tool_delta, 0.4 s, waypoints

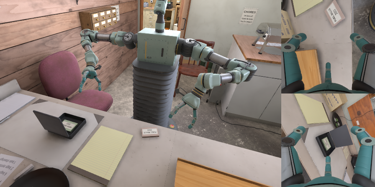R -322 524 824, 8 40 -91, -89 -38 -25, 129, tips 0 -73 147, 63 36 147, -63 36 147. L 215 575 604, -51 82 -27, -5 28 96, 126, tips 0 71 147, 61 -35 147, -62 -36 146. Camera 722, 1 57 82, 100 -2 0

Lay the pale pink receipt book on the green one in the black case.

R520421594505489492501t500500500i501500500m499500500 L476490475503498496499t500500500i500500500m500500500
